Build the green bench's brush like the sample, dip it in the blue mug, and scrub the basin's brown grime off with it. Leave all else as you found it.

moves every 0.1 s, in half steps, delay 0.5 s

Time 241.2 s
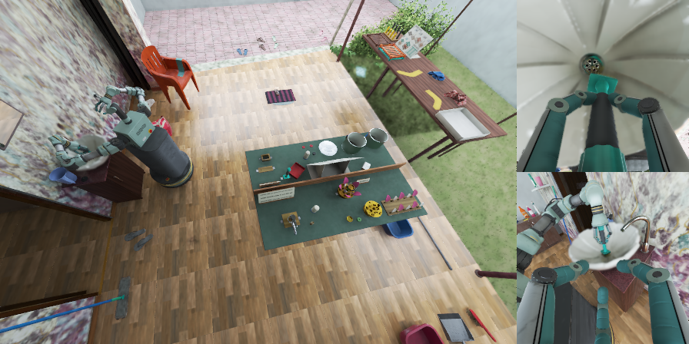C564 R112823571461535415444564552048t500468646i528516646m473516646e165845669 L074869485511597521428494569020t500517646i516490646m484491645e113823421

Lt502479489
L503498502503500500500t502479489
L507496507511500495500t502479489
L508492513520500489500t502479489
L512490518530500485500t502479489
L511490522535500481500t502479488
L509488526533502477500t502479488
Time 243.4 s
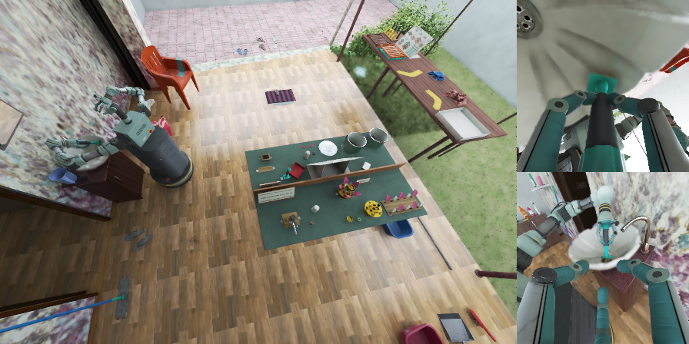C564 R112823571461535415444564552048t500468646i528516646m473516646e165844669 L078861503543571556426493567020t500517646i516490646m484490645e107829426

L495526477490500510500t502480489
L493528468488498514500t502480489
L497524463488496521500t502480489
L501522457489494526500t502480489
L506520457489494529500t502480489
L505516465489496526500t502480489
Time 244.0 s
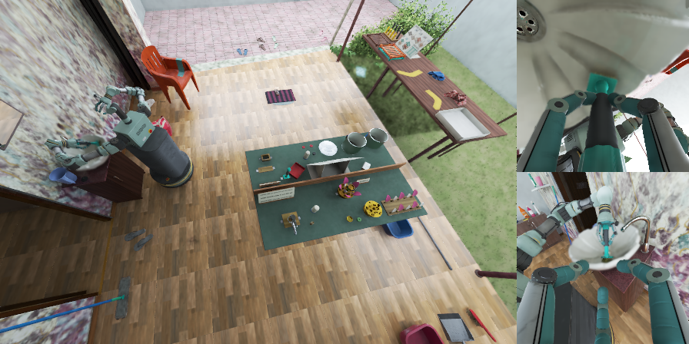C564 R112823571461535415444564552048t500468646i528516646m473516646e165844669 L077863501542573554426492567020t500517646i516490646m484490646e108829426

L502506490495498511500t502480489
L500498514500502493500t502480489i468520473
L499488533506504477500t502480488i469519474
L502482543510506473500t502480488
L505478545511506474500t502480489
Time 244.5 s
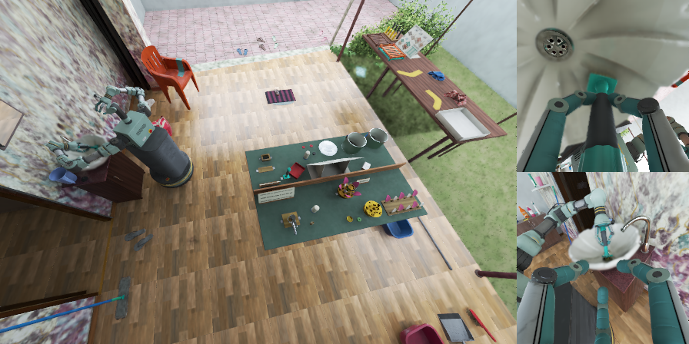C564 R113823571461535415444564552048t500468646i528516646m473516646e165844669 L076867493527582550426485565020t500517646i516490646m484490646e113829420

L509474543513504478500t502480489
L513472536512502484500t502480489
L514474525510500490500t502480489
L509488511504500498500t502480489
L501506496498500503500t502480489
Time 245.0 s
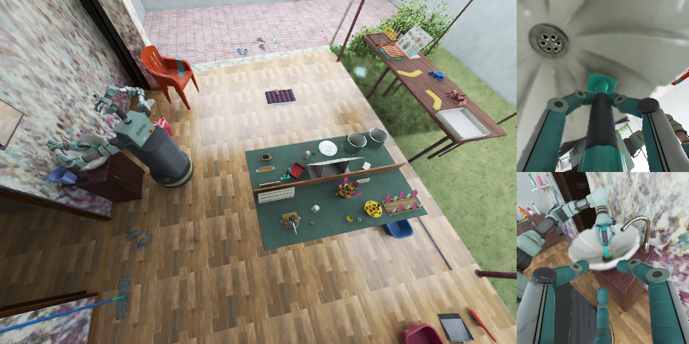C564 R112823571461535415444564552048t500468646i528516646m473516646e165845669 L076865498537577552426491567020t500517646i517490646m485490646e109829424

L495518482493500507500t502480489
L492526473489500512500t502480489
L497524463488498521500t502480489
L501522457488494528500t502480489i468519474m526511483
L505520455484494533500t502480489
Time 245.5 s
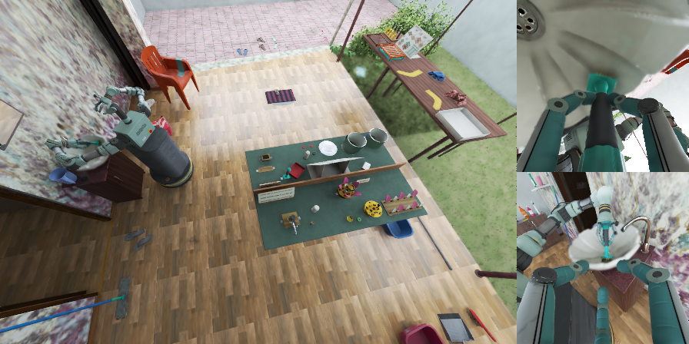C564 R112823571461535415444564552048t500468646i528516646m473516646e165844669 L078862502542572555426492567020t500517646i517490646m485490646e107829426

L504518456481494533500t502480489
L499514467472498529500t502480489i469519475
L496508475466498525500t502480489
L493506483466500520500t502480489
L493504483471500516500t502480488i468519474e491478513
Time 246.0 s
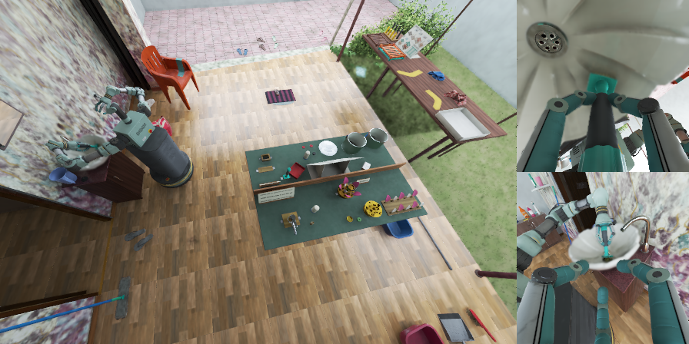C564 R112823571461535415444564552048t500468646i528516646m473516646e165844669 L076866495531580550426488566020t500517646i516490645m484490646e111829422

L494494484480500511500t502480489i468519475e496474509
L495484487487498508500t502480489e497478508
L490484493496498517500t502480489
L487492501502498526500t502480489
L491504506505498523500t502480489
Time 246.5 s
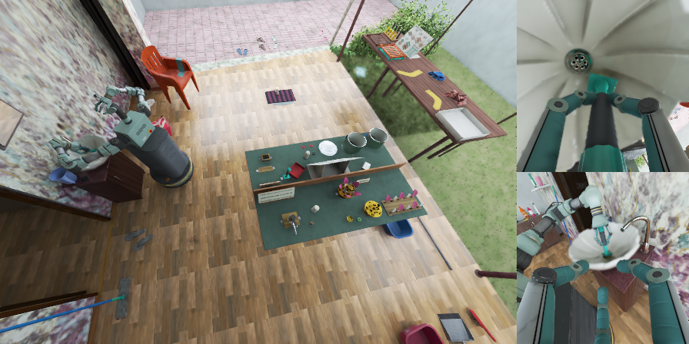C564 R112823571461535415444564552048t500468646i528516646m473516646e165845669 L075870488513594532427487568020t500517646i516490645m484490646e115827418

L496510509505498513500t502480489
L500510507t502480489
L501504506503500500500t502480489
Lt502480489
Lt502480489
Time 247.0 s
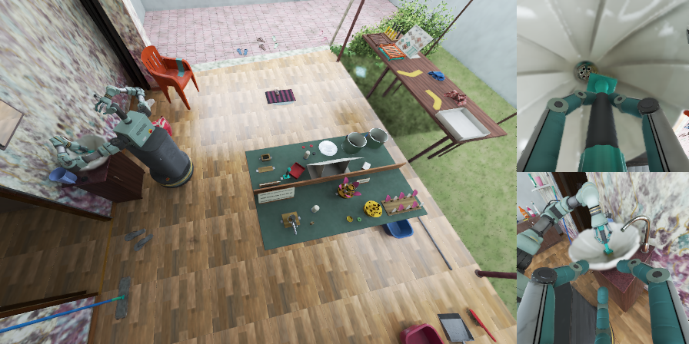C564 R112823571461535415444564552048t500468646i528516646m473516646e164845669 L072869486499596526429481567020t500517646i516490645m484490646e117825417

Lt502480489
L502498501502500501500t502480489
L503494507510500502500t502480489
L502492514520500502500t502480489
L502490518533500501500t502480489
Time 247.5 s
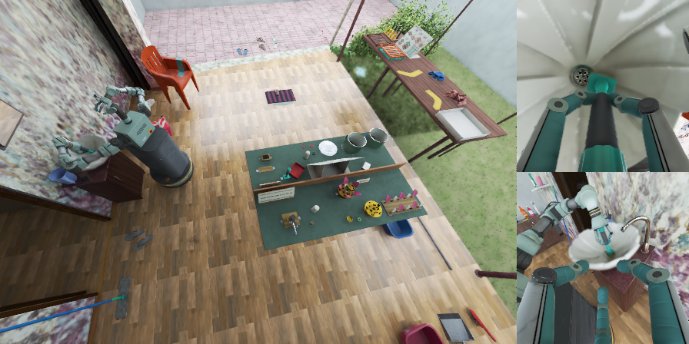C564 R112823571461535415444564552048t500468646i528516646m473516646e164845669 L071871487497596528429478567020t500517646i516490645m484490646e117826417

L502490521539500503500t502480489
L507488525542500510500t502480489
L515486530539498518500t502480489m527511483
L521484537533496523500t502480489
L524480542529494525500t502480489
L522476545524494522500t502480489
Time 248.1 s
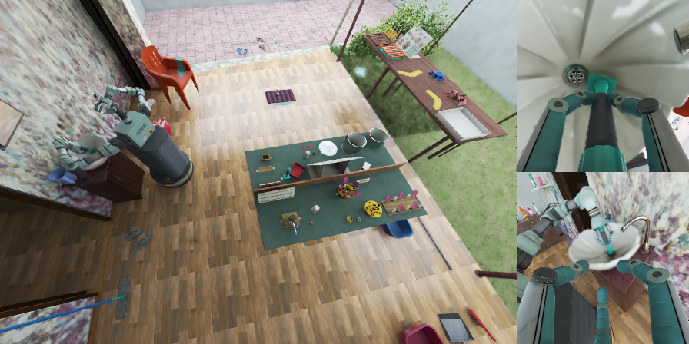C564 R112823571461535415444564552048t500468646i528516646m473516646e165845669 L071870489497592538429471564020t500517646i516490645m484490646e119828415

L518476544522496518500t502480489
L511474537518498513500t502480489
L506476529514500508500t502480489
L503482520510502502500t502480489
Lt502480489
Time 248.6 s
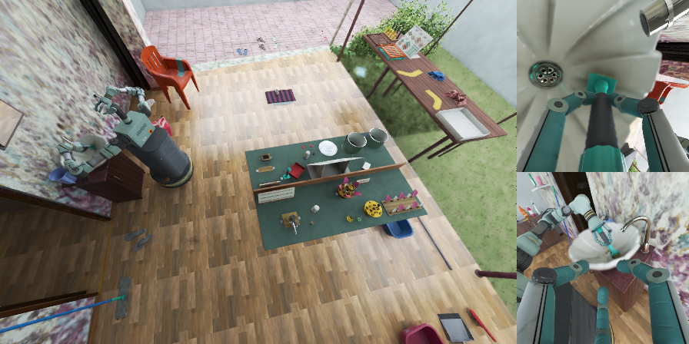C564 R113823571461535415444564552048t500468646i528516646m473516646e164845669 L074866496485578561433447552020t500517646i517490645m485490646e128833408

Lt502480489
Lt502480489
L502498504t502480489
L502500504499500502500t502480489
L502508497494498501500t502480489
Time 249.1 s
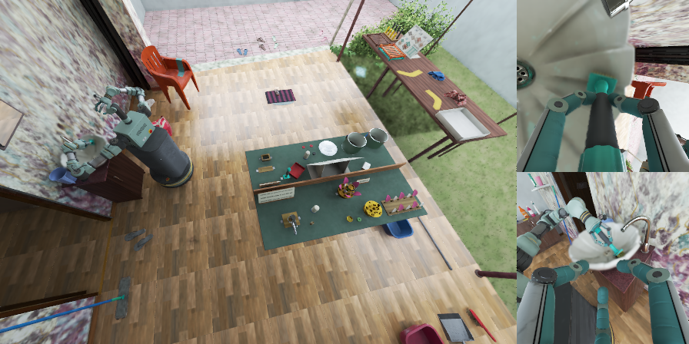C564 R112823571461535415444564552048t500468646i528516646m473516646e164845669 L076861503477568570437435543020t500517646i517490645m485490646e130834406

L504516488490498500500t502480489
L499522477485500494500t502480489
L494526471482502487500t502480489
L487524466479504481500t502480489
L484522464479506478500t502480489
L483520466477506477500t502480489
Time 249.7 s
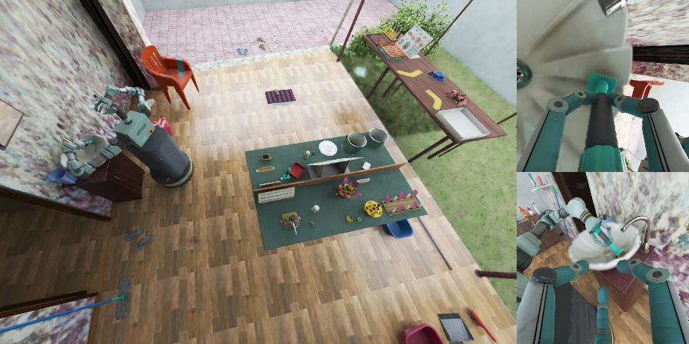C564 R112823571461535415444564552048t500468646i528516646m473516646e165845669 L076861503477568570438434543020t500517646i516490645m484490646e130834406

L484514474481506479500t502480489
L496504492491502491500t502480489
L509496511505498506500t502480489
L520488527513494519500t502480489
L523482536520494524500t502480489
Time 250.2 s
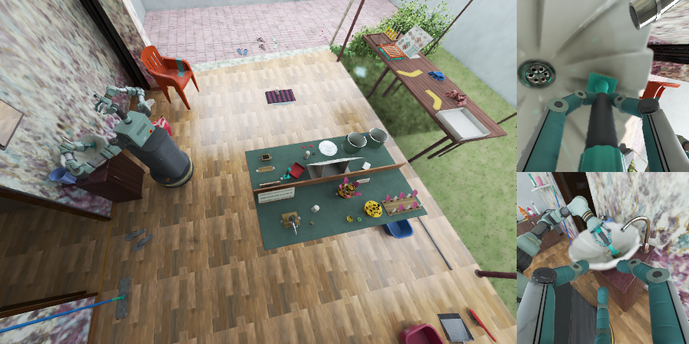C564 R113823571461535415444564552048t500468646i528516646m473516646e164845669 L073866495486578561432448552020t500517646i516490645m484490646e127834408

L520478541521496522500t502480489
L516476540521496519500t502480489
L511474537518498513500t502480489
L508476527514500508500t502480489
L504492512504500501500t502480489
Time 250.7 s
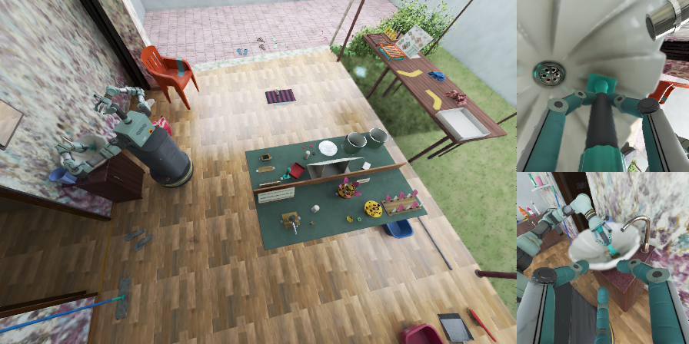C564 R112823571461535415444564552048t500468646i528516646m473516646e164845669 L073867495488580559431450553020t500517646i517490645m485490646e127834408

L500510493494500498500t502480489
L494524474484502491500t502480489
L486530461478504482500t502480489
L478526455472506473500t502480489i468518475e463484525
L476524454469508468500t502480489e453476533
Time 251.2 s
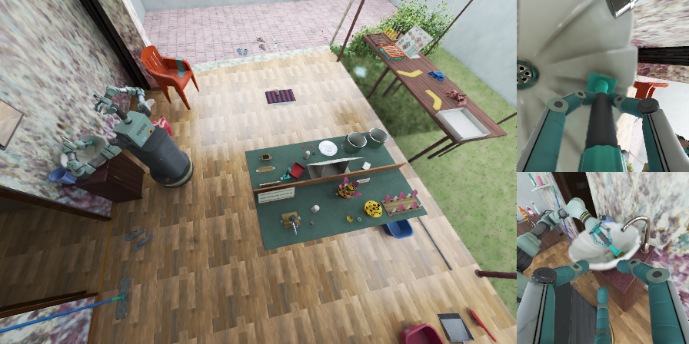C564 R112823571461535415444564552048t500468646i528516646m473516646e164845669 L076862502476569569438435543020t500517646i517490645m485490646e130835406

L482518463460506474500t502480489
L492510470453502484500t502480489
L499506477451500493500t502480489
L502506477459500496500t502480489
L502496480471500496500t502480489
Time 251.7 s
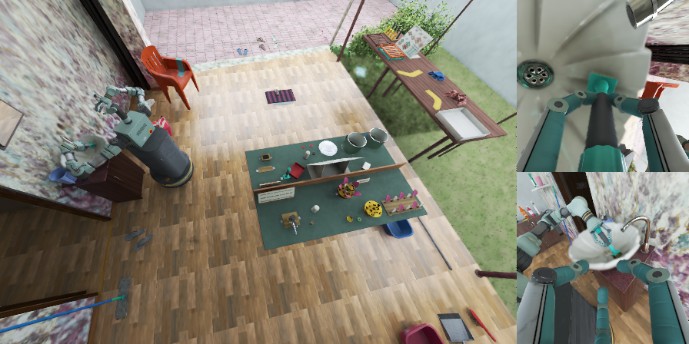C564 R113823571461535415444564552048t500468646i528516646m473516646e165845669 L074866496484577562433445550020t500517646i516490645m484490646e128834407

L503486482480498501500t502480489
L496484488486498512500t502480489
L490492493488496524500t502480489
L490506500494498523500t502480489
L492512504500498514500t502480489
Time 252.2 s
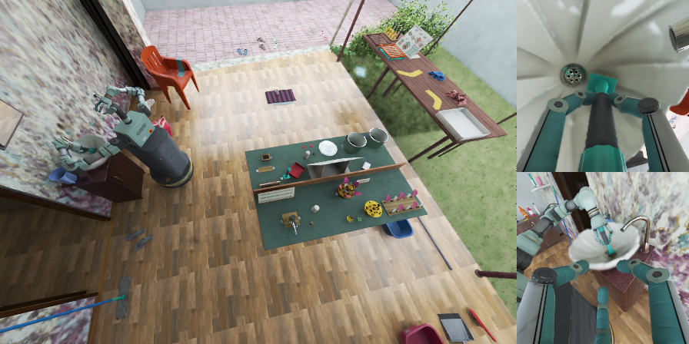C564 R112823571461535415444564552048t500468646i528516646m473516646e165845669 L071870489496594535429472565020t500517646i516490645m484490646e119828415

L497510505t502480489
Lt502480489
Lt502480489
Lt502480489
Lt502480489
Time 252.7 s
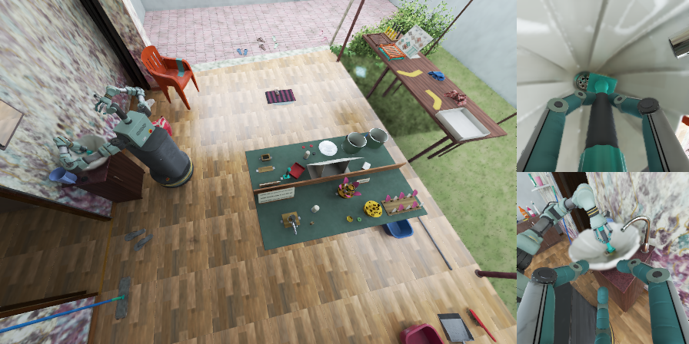C564 R113823571461535415444564552048t500468646i528516646m473516646e165845669 L070870486485596524430473567020t500517646i516490645m484490646e118826415

L502498504502500501500t502480489
L499494509510500507500t502480489
L492488514521500515500t502480489
L490488517533500523500t502480489
L489488519542502527500t502480489
L482484519546504518500t502480489
L469478520547506506500t502480489
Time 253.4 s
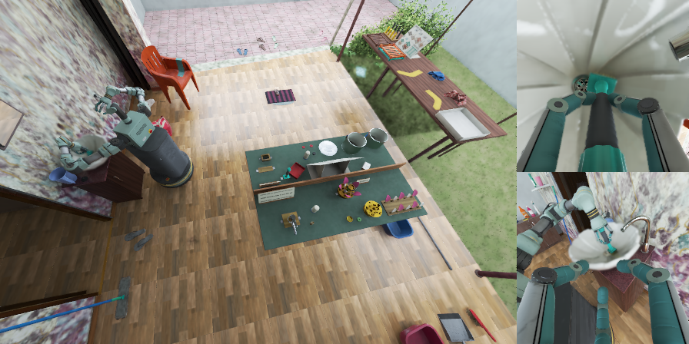C564 R112823571461535415444564552048t500468646i528516646m473516646e165845669 L069870486484596525431471566020t500517646i516490645m484490646e118827415

L457474523543506498500t502480489i468519475
L456472525538506498500t502480489
L466472527530504499500t502481489
L480470525522502503500t502480489
L492476519513500506500t502481489
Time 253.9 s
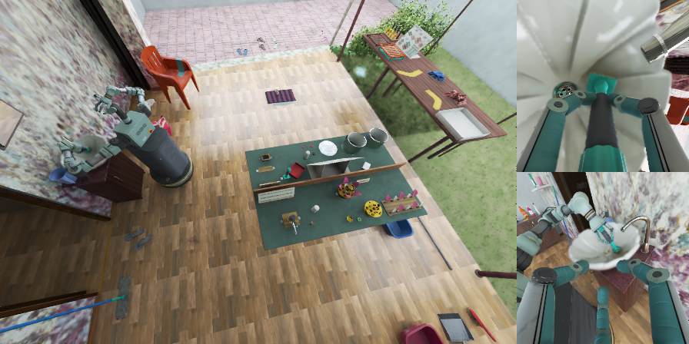C564 R113823571461535415444564552048t500468646i528516646m473516646e165845669 L066868490471584546437447557020t500516646i517490645m485490646e126832409

Lt502481489
Lt502481490
Lt502481490
Lt502481490
L500500503t502481490
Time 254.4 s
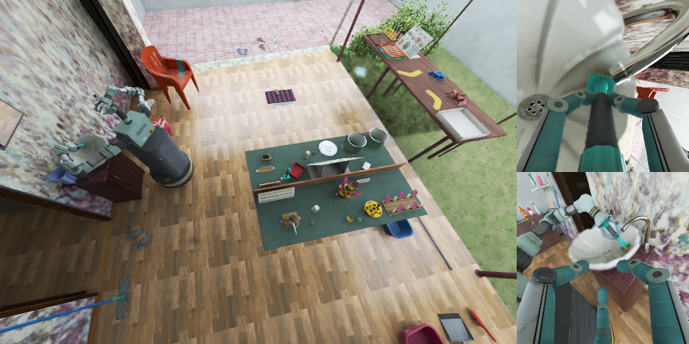C564 R112823571461535415444564552048t500468646i528516646m473516646e164845669 L058862496475568569439434543020t500516646i516490645m484490646e125834410

L505508496495500497500t502481490
L514520488491500496500t502481490
L528528481480498498500t502480489
L541528477469494503500t502480489
L545526481462492505500t502480489
L540520484465494505500t502480489
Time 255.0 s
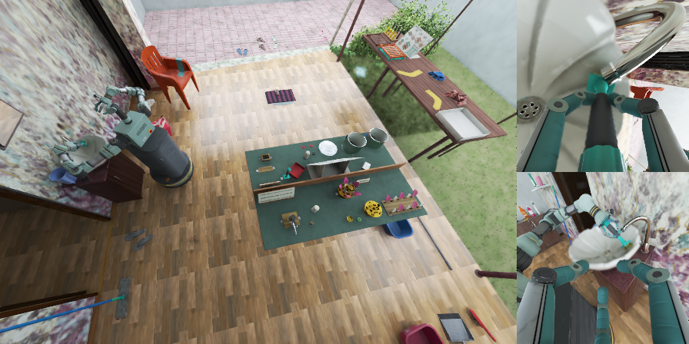C564 R112823571461535415444564552048t500468646i528516646m473516646e165845669 L058861496474567569439433542020t500517646i516490645m484490646e125834409

L517508497487498501500t502480489
L490494508510504497500t502480489
L468482517529506494500t502480489
L459474523536508494500t502481489
L464468526533504499500t502481489
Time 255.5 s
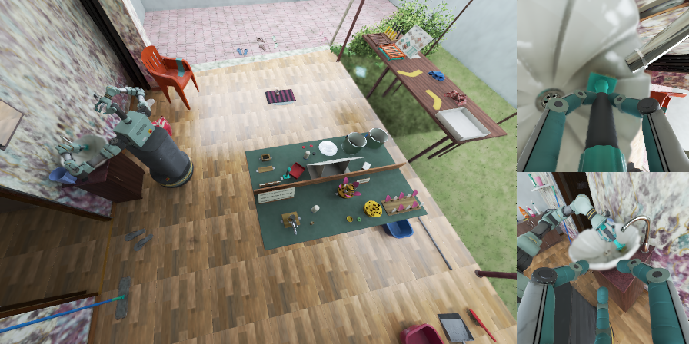C564 R112823571461535415444564552048t500468646i528516646m473516646e165845669 L064866492471578555439440552020t500517646i517491645m485490645e127834408

L476468527525502503500t502480489
L494484513510500502500t502480489
L507506497497500498500t502481489
L520520485483498500500t502481490
L535526478472496502500t502481489
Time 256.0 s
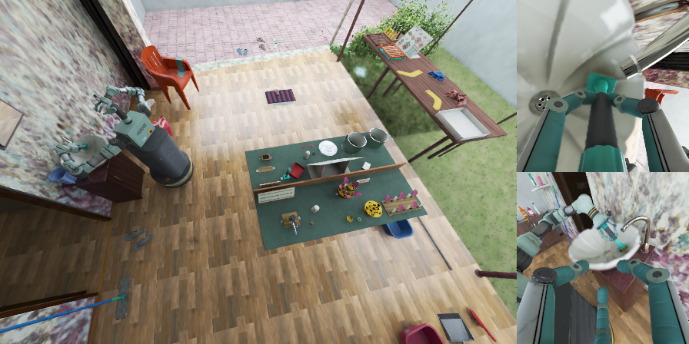C564 R112823571461535415444564552048t500468646i528516646m473516646e165845669 L060864494475572564438437547020t500517646i517490646m485490646e126834409

L545526478464494506500t502480489e516484492
L548522480459492503500t502480489i468518475
L539516483454494492500t502480489
L526510484452498481500t502480489
L516506484458500476500t502480489
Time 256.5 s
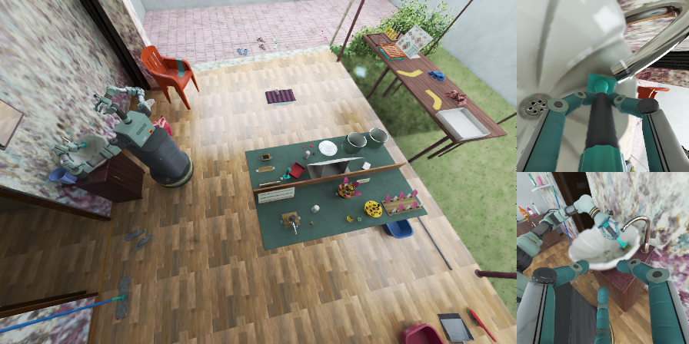C564 R112823571461535415444564552048t500468646i528516646m473516646e165845669 L059864494474571565438436546020t500517646i517490645m485490646e125835409

L512504484466500479500t502480489
L512496484477498484500t502480489
L510486485483500490500t502480489
L502486487482498505500t502480489
L495494489477498515500t502480489
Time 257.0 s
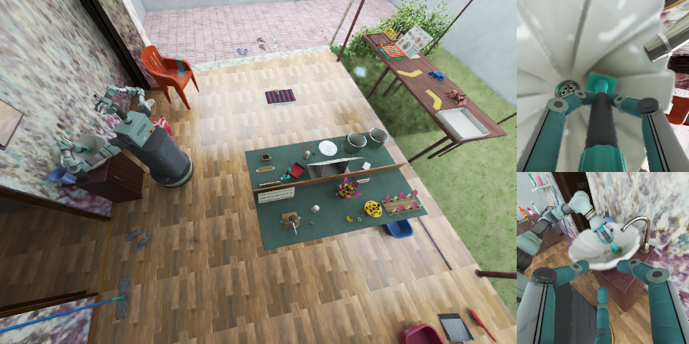C564 R112823571461535415444564552048t500468646i528516646m473516646e164845669 L067869489476589538434456562020t500517646i517490645m485490646e124830410

L492508494483496517500t502480489
L492512501492498511500t502480489
L496510502t502480489
L499504502500500503500t502480489
Lt502480489
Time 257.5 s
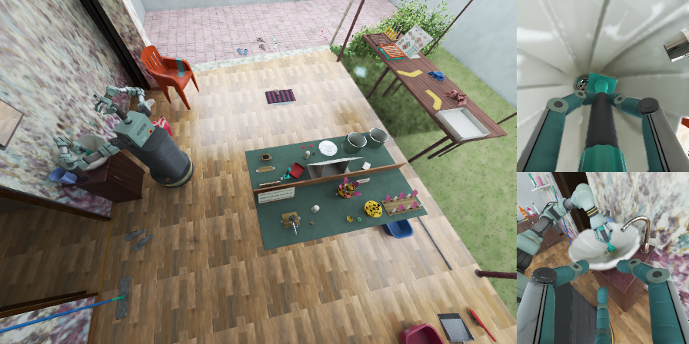C564 R112823571461535415444564552048t500468646i528516646m473516646e164845669 L069869485483596522431472567020t500517646i517490645m485490646e119825415

Lt502480489
Lt502480489
L497500500502500504500t502480489
L493496503505500511500t502480489
L489490505508500523500t502481489
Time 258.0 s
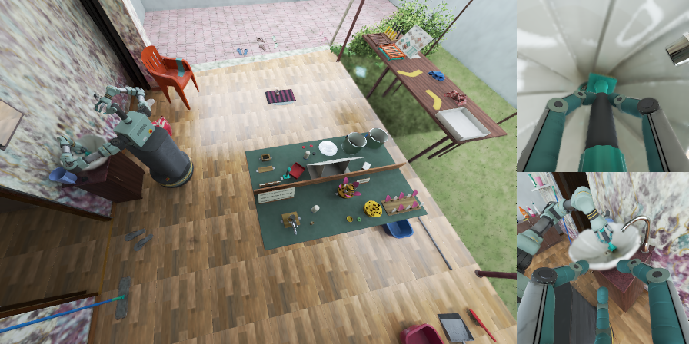C564 R113823571461535415444564552048t500468646i528516646m473516646e164845669 L067870485476596516432472568020t500517646i516490645m484490646e118825416

L485488507515500535500t502481489
L486486510519500545500t502481489
L485484518514498549500t502481489
L483484532506496551500t502481489
L481480541497494549500t502481489
L483478542494494547500t502481489
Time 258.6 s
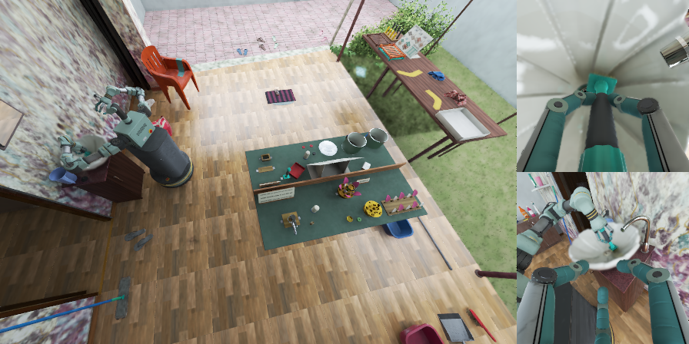C564 R112823571461535415444564552048t500468646i528516646m473516646e164845669 L066870485470594517434467567020t500516646i516490645m484490646e119826415

L483478535498496540500t502481490
L487478522503498531500t502481490
L489484512505500518500t502481490
L495492504503500510500t502481489
L497496500t502481489m527511482
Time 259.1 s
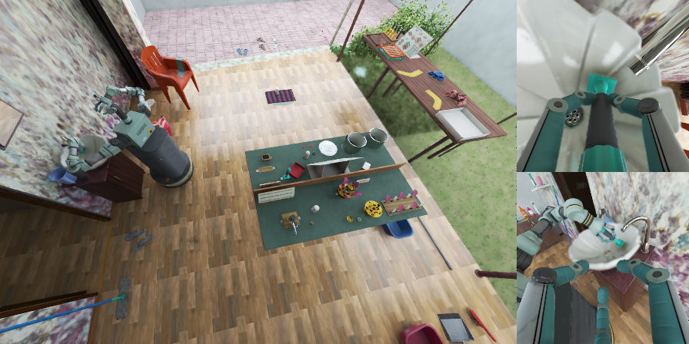C564 R112823571461535415444564552048t500468646i528516646m473516646e164845669 L061866491437574522451440563020t500516646i516490645m484490646e121830413

Lt502481489
Lt502481489
Lt502481490
L501500498t502481490
L506508495500500497500t502481490
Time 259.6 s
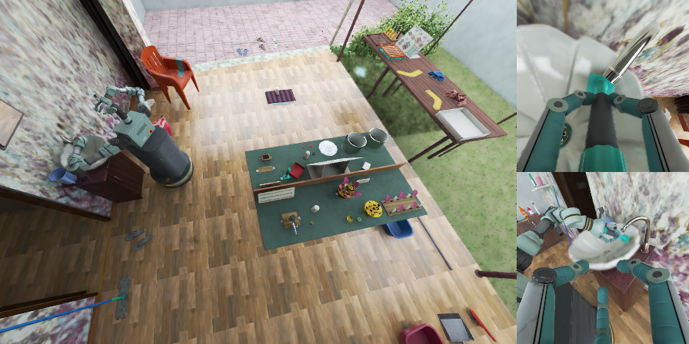C564 R112823571461535415444564552048t500468646i528516646m473516646e164845669 L058862495424562521461432562020t500516646i517490645m484490646e119830414

L514518488500502493500t502481489
L520524475502504480500t502480489
L521524466505506465500t502480489m527511483
L519520462507506459500t502480489
L516514467507506463500t502480489
L506506487503502485500t502480489
L498496510498498510500t502480489
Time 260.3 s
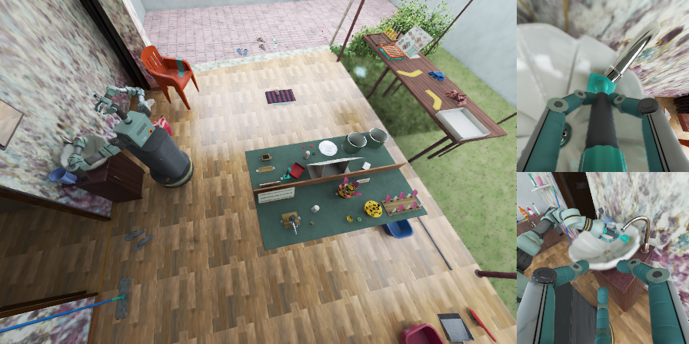C564 R113823571461535415444564552048t500468646i528516646m473516646e164845669 L059864494425563522461432562020t500517646i517490645m485490645e121831412

L488488531493494531500t502480489e469490523
L482482539493494541500t502481490
L480478535498496540500t502481490
L483478525504498532500t502481489
L491490509502500514500t502481489
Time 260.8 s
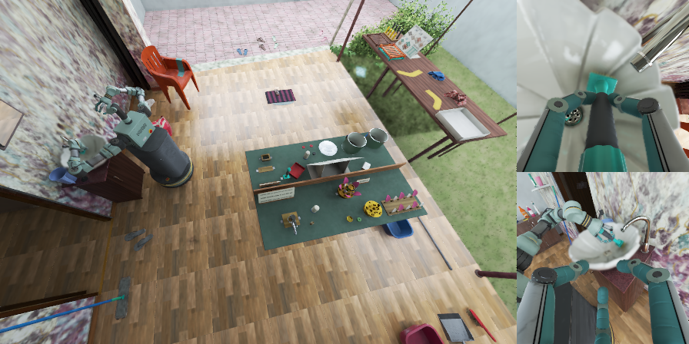C564 R113823571461535415444564552048t500468646i528516646m473516646e164845669 L063867488442577526449440561020t500517646i517490645m485490645e126832409

L503506495499500494500t502481489
L514516480498502474500t502481490
L519520469502504462500t502480489
L520518461506508453500t502480489
L522514459507508451500t502480489
